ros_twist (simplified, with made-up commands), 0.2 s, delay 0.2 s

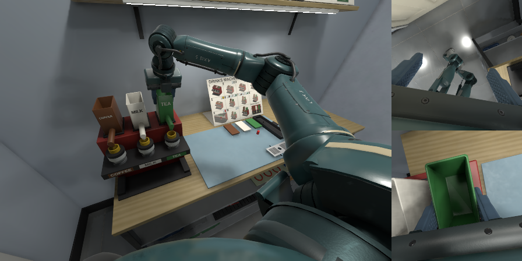R 571 -213 305, 39 -2 -92, -19 -98 -6, 54. L 340 400 350, 0 -1 -100, 65 -76 1, 110. Base. Head -34 38. Camera 101 -48 528, 65 -44 -62, -56 -83 0

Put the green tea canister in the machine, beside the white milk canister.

right_twist: {linear: {x: -0.005, y: 0.016, z: -0.018}, angular: {x: -0.03, y: -0.01, z: -0.01}}
right_gripper: {position: 0.044}
left_twist: {linear: {x: 0.000, y: 0.000, z: 0.000}, angular: {x: 0.00, y: 0.00, z: 0.00}}
left_gripper: {position: 0.110}
cmd_vel: {linear: {x: 0.000, y: 0.000}, angular: {z: 0.00}}
head: {pan: 0.00, tilt: 0.00}
